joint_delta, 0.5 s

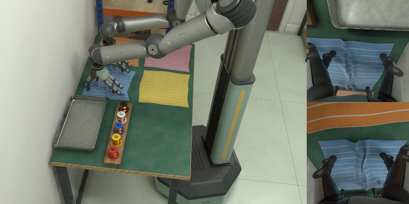R joints 9 0 5 80 -38 -91 -129, 498 -218 29, -3 1 -100, -95 30 3, 112, tips 0 -65 145, 23 101 131, 0 64 147, -23 100 132. L joints 44 -14 -36 26 -42 -66 -123, 561 -58 29, -3 1 -100, 95 -31 -3, 113, tips 0 67 145, 23 -101 131, 0 -64 147, -23 -101 131. Torso joints 902. Base. Camera 574 1286 1294, -15 -69 -71, -99 17 4

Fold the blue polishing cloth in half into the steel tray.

R478486511539489478501469t500513500i500502498m500479500r500504497 L459528510600420452575467t500486500i500498498m500521500r500498498
